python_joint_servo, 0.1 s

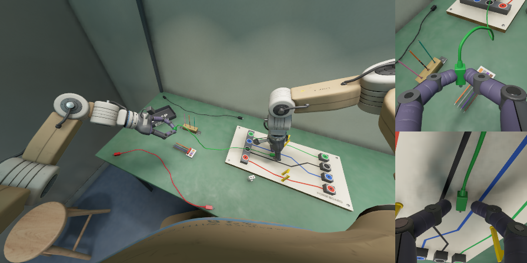R joints 94 41 -125 100 -76 -9 164, 337 -422 818, -8 -34 -94, 97 -24 0, 23, tips 0 -20 146, 0 20 147. L joints 52 19 -36 79 -77 -8 123, 461 30 943, 11 -79 -60, -99 -4 -12, 6, tips 0 11 146, 0 -12 145. Torso joints 507. Base. Camera 97 -14 1370, 61 -11 -78, -17 -99 0
right.servo_j([1.643, 0.711, -2.183, 1.744, -1.332, -0.164, 2.858])
right.gripper.move(0.023)
right.move_thumb(0.000, -0.020, 0.146)
right.move_index(0.000, 0.020, 0.147)
left.servo_j([0.915, 0.337, -0.623, 1.387, -1.335, -0.131, 2.139])
left.gripper.move(0.006)
left.move_thumb(0.000, 0.011, 0.146)
left.move_index(0.000, -0.012, 0.145)
torso.move(0.507)
base.move(0.000, 0.000, 0.000)

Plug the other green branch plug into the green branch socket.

right.servo_j([1.639, 0.711, -2.184, 1.743, -1.329, -0.167, 2.857])
right.move_thumb(0.000, -0.021, 0.146)
right.move_index(0.000, 0.020, 0.146)
left.servo_j([0.838, 0.378, -0.626, 1.539, -1.243, -0.205, 2.206])
left.gripper.move(0.000)
left.move_thumb(0.000, -0.013, 0.133)
left.move_index(0.000, 0.024, 0.122)
torso.move(0.509)
